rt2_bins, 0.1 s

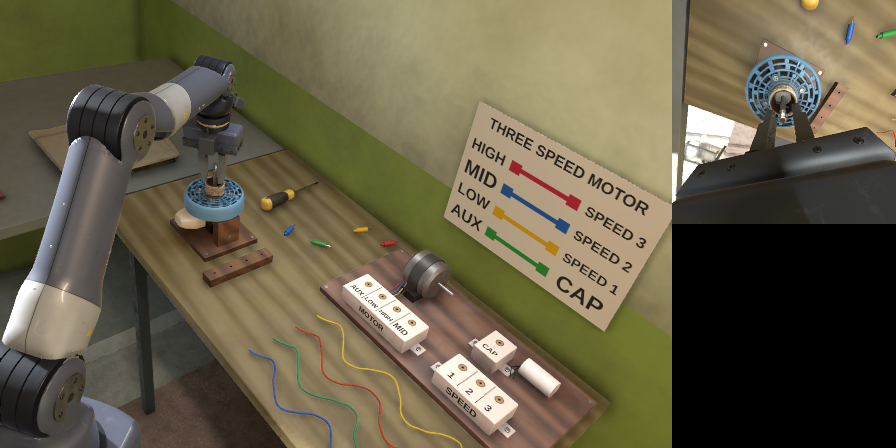R 635 -53 164, 2 -1 -100, 3 -100 1, 25. Base. Camera -387 -394 869, 80 5 -60, 17 -98 14

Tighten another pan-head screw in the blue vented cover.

0 139 128 126 128 128 136 196 128 128 128
